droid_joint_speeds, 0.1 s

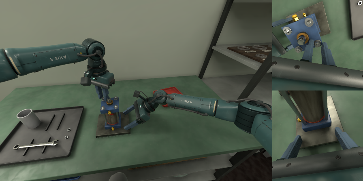R joints 66 35 -86 84 -63 44 -64, 493 -12 29, 0 79 -62, 100 -1 0, 85. L joints 100 20 -99 78 -79 87 -156, 523 81 164, 0 1 -100, 54 84 0, 21. Torso joints 409. Base. Camera 113 -11 500, 79 -10 -61, -13 -99 0

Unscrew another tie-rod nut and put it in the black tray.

[0.00, 0.00, 0.00, 0.00, 0.00, 0.00, 0.00, 0.23, 0.00, 0.00, 0.00, 0.00, 0.00, 0.00, 0.00, 0.81, 0.000, 0.000, 0.000, 0.00]
